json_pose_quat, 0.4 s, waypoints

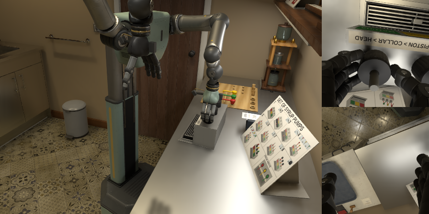R 449 -500 1320, 0 0 -100, 0 100 0, 126, tips 0 -75 145, 23 74 147, 0 74 147, -23 74 147. L 524 -57 1015, 0 0 -100, -27 96 0, 47, tips 0 32 144, 23 -27 145, 0 -33 146, -23 -28 146. Base. Camera 974 -1141 1626, -51 74 -44, 82 58 3
{"right": {"position": [0.449, -0.500, 1.320], "rotation": [0.001, 0.000, -1.000, -0.001], "gripper": 0.126, "thumb": [0.000, -0.075, 0.145], "index": [0.023, 0.074, 0.147], "middle": [0.000, 0.074, 0.147], "ring": [-0.023, 0.074, 0.147]}, "left": {"position": [0.524, -0.057, 1.015], "rotation": [0.002, 0.134, -0.991, 0.000], "gripper": 0.047, "thumb": [0.000, 0.032, 0.144], "index": [0.023, -0.027, 0.145], "middle": [0.000, -0.033, 0.146], "ring": [-0.023, -0.028, 0.146]}, "base": [0.000, 0.000, 0.000]}

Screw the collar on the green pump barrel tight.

{"left": {"position": [0.525, -0.057, 1.015], "rotation": [0.002, -0.300, -0.954, 0.001], "gripper": 0.031, "thumb": [0.000, 0.015, 0.141], "index": [0.023, -0.021, 0.144], "middle": [0.000, -0.019, 0.144], "ring": [-0.023, -0.022, 0.145]}}
